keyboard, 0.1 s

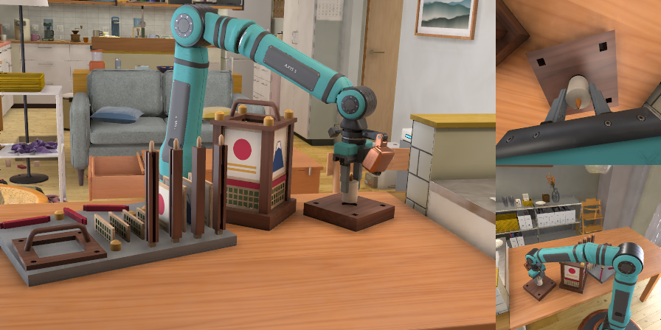R 287 435 1593, 0 100 0, 71 0 70, 39. Camera 519, 1 24 97, 100 -3 0

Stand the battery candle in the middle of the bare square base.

> f2 x6
